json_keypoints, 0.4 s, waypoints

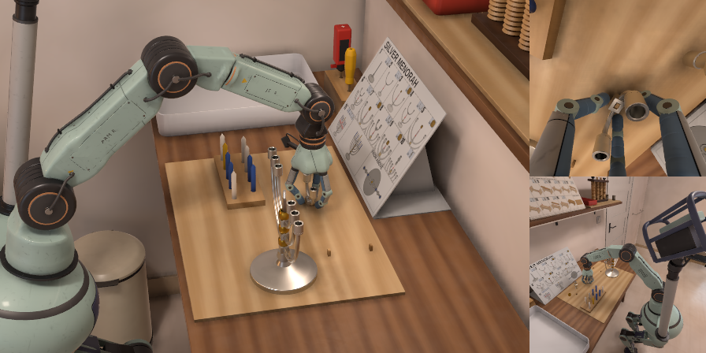R 561 40 26, 0 0 -100, 100 -7 0, 32, tips 0 -22 147, 21 13 146, -23 13 146. Base. Camera 27 -1601 1201, 21 81 -54, 97 -25 0
{"arm": {"points": [561.6, 39.9, 146.4, 535.2, 41.4, 26.5, 587.5, 37.9, 26.4], "thumb": [0.0, -22.0, 146.7], "index": [21.4, 12.6, 146.5], "middle": [-22.5, 12.7, 146.4]}, "base": [0.0, 0.0, 0.000]}

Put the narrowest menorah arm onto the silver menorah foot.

{"arm": {"points": [562.1, 40.7, 146.4, 537.8, 42.1, 26.4, 585.9, 38.9, 26.4], "thumb": [0.0, -15.2, 146.5], "index": [22.0, 13.0, 146.7], "middle": [-22.1, 12.5, 146.1]}, "base": [0.4, 0.5, 0.000]}
